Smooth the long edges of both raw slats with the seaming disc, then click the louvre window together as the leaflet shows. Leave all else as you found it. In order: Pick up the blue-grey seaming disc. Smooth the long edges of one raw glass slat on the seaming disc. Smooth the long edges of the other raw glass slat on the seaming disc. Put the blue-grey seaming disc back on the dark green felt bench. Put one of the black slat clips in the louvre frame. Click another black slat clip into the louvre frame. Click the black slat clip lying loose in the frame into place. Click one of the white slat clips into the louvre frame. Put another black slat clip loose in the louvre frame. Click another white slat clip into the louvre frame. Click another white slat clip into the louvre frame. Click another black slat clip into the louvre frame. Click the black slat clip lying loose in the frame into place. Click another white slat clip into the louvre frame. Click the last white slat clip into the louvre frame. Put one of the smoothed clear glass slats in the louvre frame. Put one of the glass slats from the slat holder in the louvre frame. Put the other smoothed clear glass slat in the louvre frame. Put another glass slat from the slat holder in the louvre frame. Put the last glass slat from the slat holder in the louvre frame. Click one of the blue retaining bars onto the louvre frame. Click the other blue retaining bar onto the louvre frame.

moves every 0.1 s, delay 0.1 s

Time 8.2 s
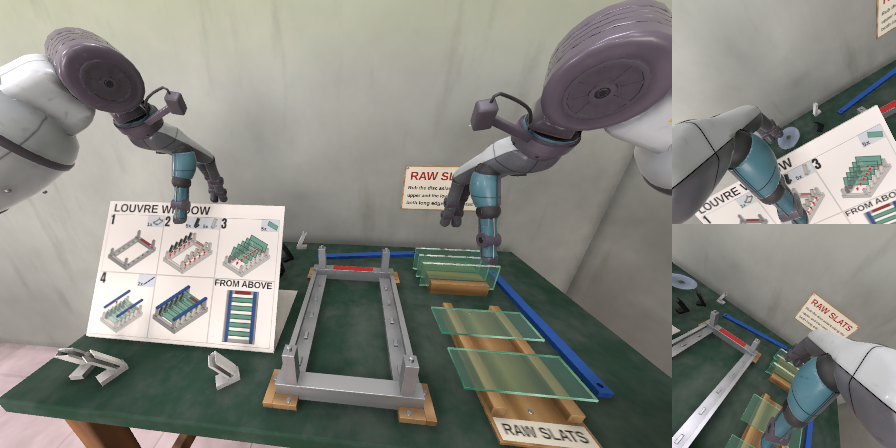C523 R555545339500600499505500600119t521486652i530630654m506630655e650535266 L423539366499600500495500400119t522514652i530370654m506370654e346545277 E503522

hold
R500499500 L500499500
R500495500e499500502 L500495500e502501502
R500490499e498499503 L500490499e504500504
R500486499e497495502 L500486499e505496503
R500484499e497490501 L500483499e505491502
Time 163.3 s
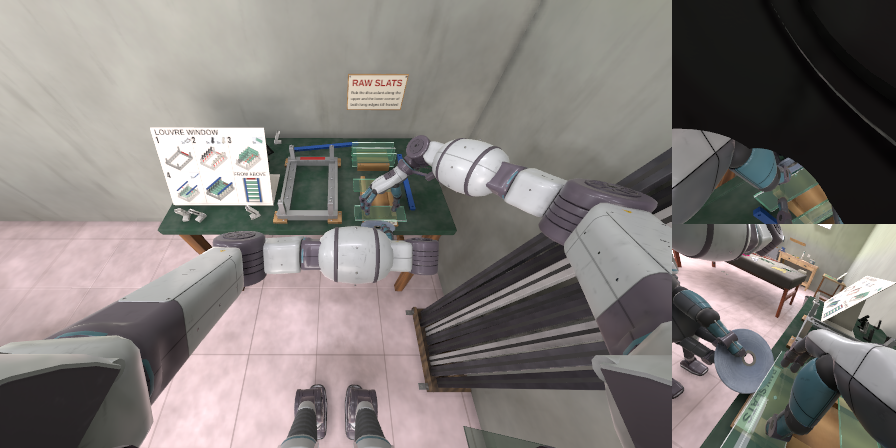C554 R539671387499598480401497489089t521503653i534611654m509613654e615584314 L543668360489524596507403525003t517456653i534432656m508433654e446623310 E500554

L502499505
Rt491508500 L463499505
Rt491508500m499498502 L441499505
Rm499497502 L436500505
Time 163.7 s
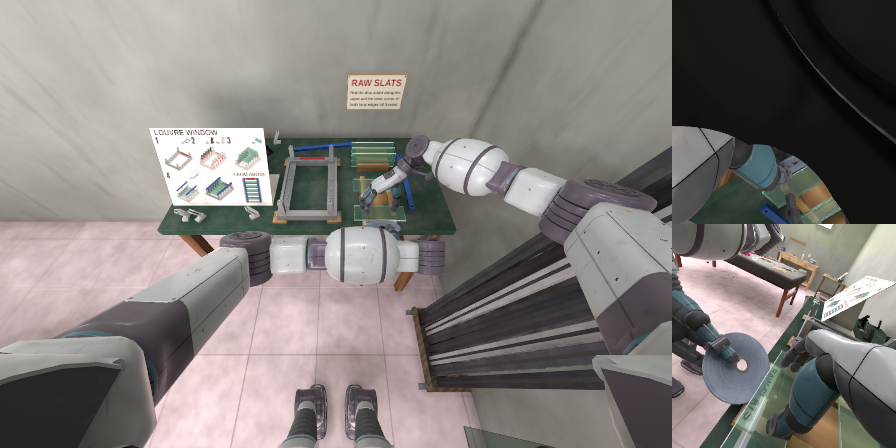C554 R539671387499598480401497489088t520504653i534611654m509614654e615584315 L535667360491524597507403525003t518456653i534432656m508433653e437622309 E500554

Rm499497502 L437500505
Rm499497502 L448500506
Rt492508499 L470500506
Lt504473490m499523485
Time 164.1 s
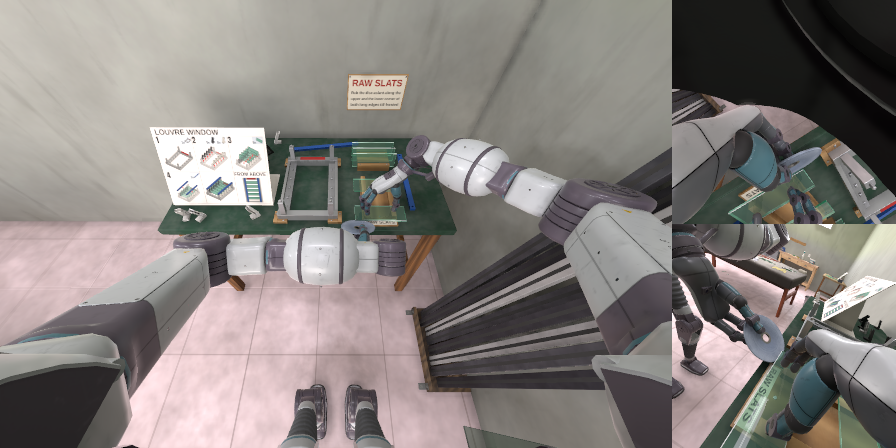C554 R539671387499598480401497489089t520503653i534611654m509613654e616584315 L516667359492524597507403525003t518456653i533433655m508433653e417620307 E500554

Rt492509499
Rt492510500
L507500506
Rt493509501m499496503 L529500507
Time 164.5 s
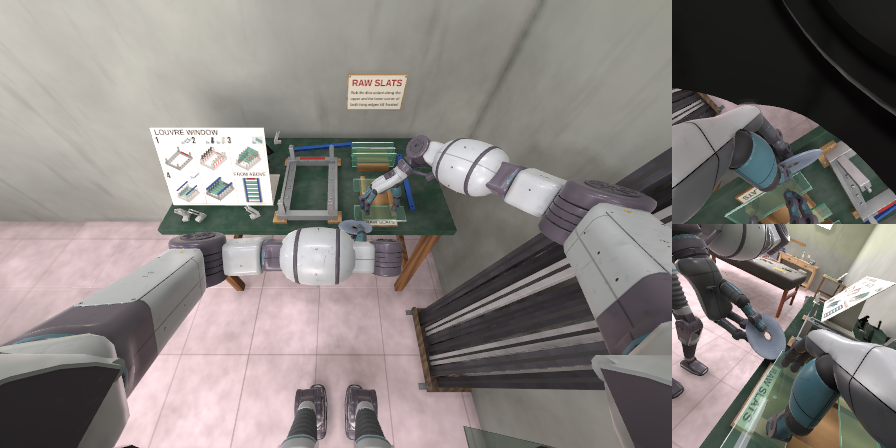C554 R539671387499598480401497489089t521503652i534611654m509613654e615584314 L515667359492524597507403525003t518456653i533433655m508433653e417620307 E500554

Rt493510501 L550500507
L564500507
L565500507
Rt493512500 L564500507
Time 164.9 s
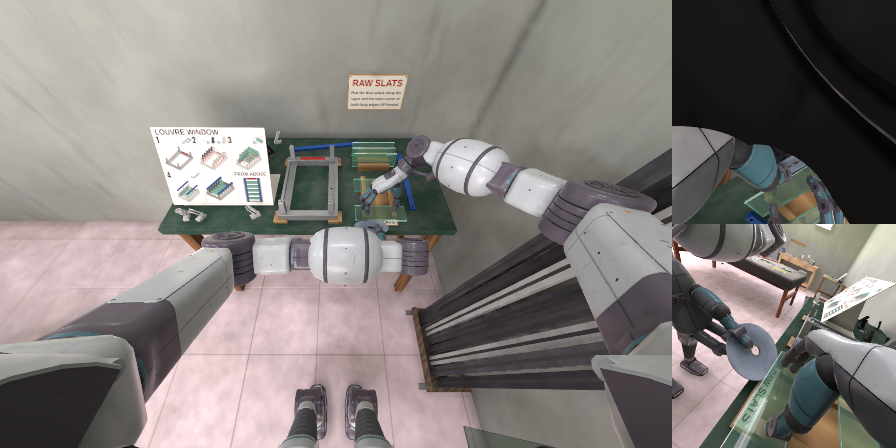C554 R539670387499598480401496489088t521503653i534611654m509612655e615584315 L537668360489524596507403525003t517457653i533433655m508433653e440623309 E500554

R500503503500500500500 L500502503500500500500
hold
Rt497507500m499496501
Rt505495500m500496499
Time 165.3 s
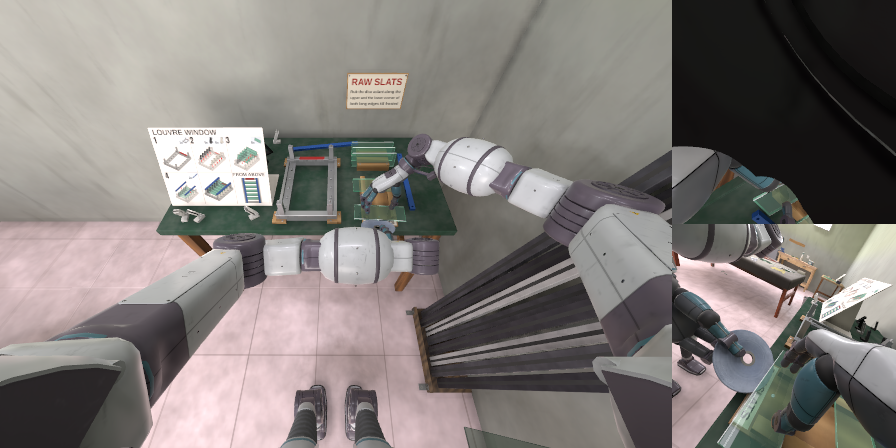C555 R539669386498598481401496489077t514513653i534611654m509610656e616584312 L537668359489525596507404526001t519457653i533435655m508436652e439623307 E500554

R502507497t507492500 L501502499
Rt506491500m500501499
Rt504493500m500501500
Rt503495500m501501500
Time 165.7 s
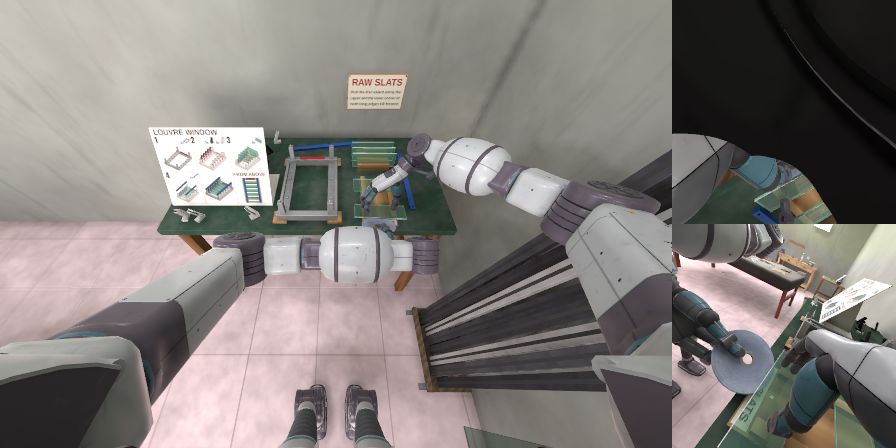C555 R539669387498598481401496489084t520506653i534611654m508610655e615584313 L537667360489524596507403525001t518457653i533435655m508436652e439623308 E500554

Rm501501500
R502506498499501499500t501497500i500501500m501503500 L500499494t502474491i498514495m499519488
R505505498499504498500 L500492482t502475492i498513495m499518489
R507504498502506498500i500501500m500504500 L496487473498502500500t502476492i498512495m499517489
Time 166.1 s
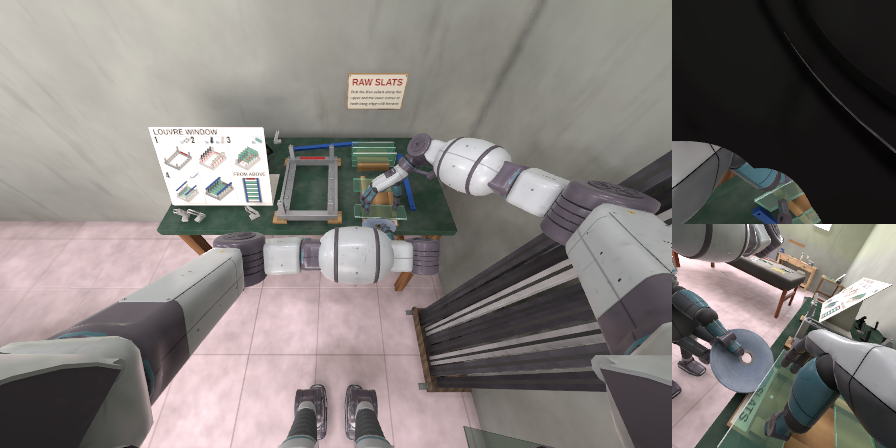C555 R539669387498598480401496490089t522502653i534612654m509611654e616584312 L537667358489524596507403525001t518457653i534435655m508436652e440623308 E500554

R505502495507507497500 L488488473495505500500t503477493i497509497m499517490
R502497494511508497500t499502500 L477493477492508500500t503479493m499515491
R499495493513507498500m500499500e527489481 L468498480489511499500
R499498494511511498500m500499500e525488482 L465501483487512499500t502480493i498509496
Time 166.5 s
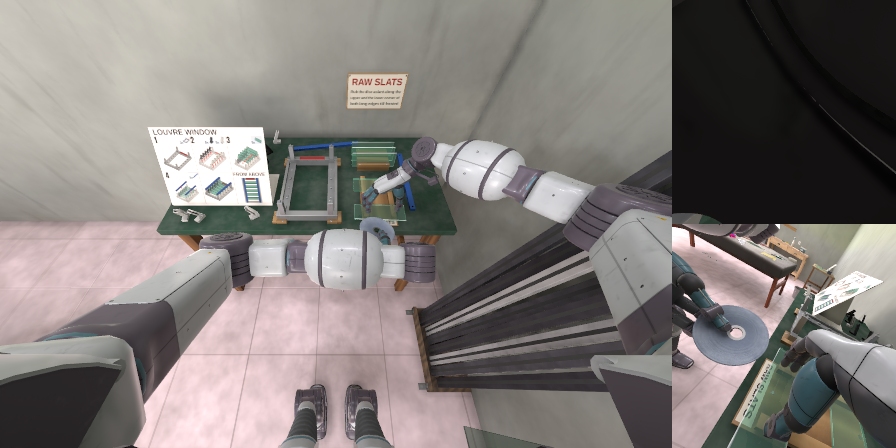C555 R541669386501600493400501501091t522502653i534612654m509614654e626581306 L530662347500534594509406534000t518456653i534436655m509437652e427622307 E500554

R499500497506521499500e523485485 L468501487488511499500m498514491
R500502499502531500500 L474501489490510499500i498508496
R501503499500534500500 L477502490491509500500
R501502499500532500500 L479501491491508500500
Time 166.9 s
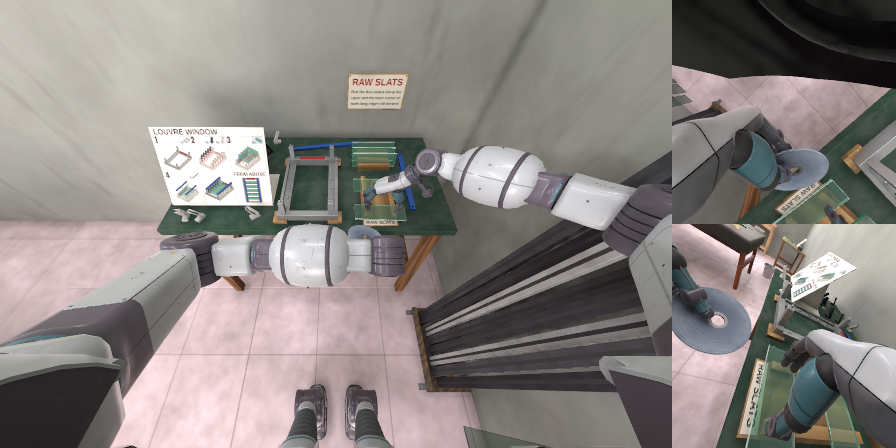C555 R541668385502600498407502538090t522502653i534612654m509613654e634575300 L519662342514547587514412546000t518456653i535436654m507438651e410619305 E500554

R500501499501530500500e511499488 L480500492492508499500
R499502499501529500500e508515483 L479501492492508499500
R498502498501530500500e504531478 L483501493493506500500
R500502499501533500500e500542476 L491501496496503500500
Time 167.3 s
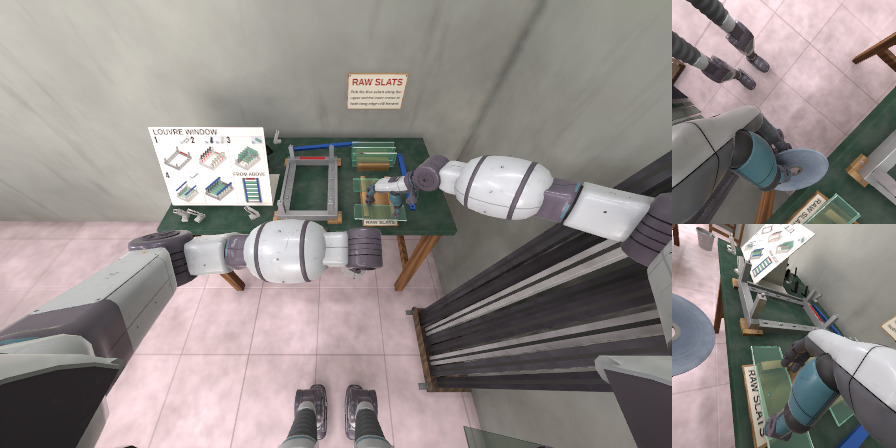C555 R540668385501600498431502572090t522502653i534612654m509613654e638579294 L512663338523556580518417553000t518456653i535436654m507438651e399615303 E500554

R502502500501536500500 Lt503482494i497507497m500512493
R502504500501538499500 Lt503486496i498505498m500509495
R501500502501542498500 Li498506498
R500501500501543498500
